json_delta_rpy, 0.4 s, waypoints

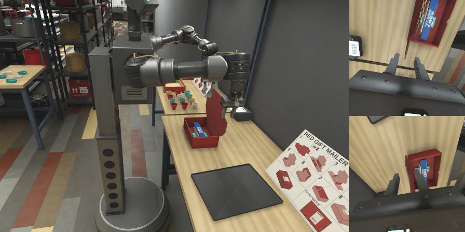R 549 -137 249, 0 17 -99, -100 -3 -1, 40. L 536 198 249, 1 -18 -98, -100 -3 0, 40. Base. Camera 77 -1100 787, 15 86 -48, 99 -14 6

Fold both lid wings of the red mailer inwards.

{"right": {"position": {"x": 2.0, "y": -0.3, "z": -2.0}, "rotation": {"roll": 0.0, "pitch": 0.1, "yaw": 0.0}}, "left": {"position": {"x": 1.7, "y": -2.3, "z": -2.0}, "rotation": {"roll": -0.1, "pitch": 0.0, "yaw": 0.0}}, "base": {"forward": 0.2, "left": 0.0, "turn_left": 0.0}}
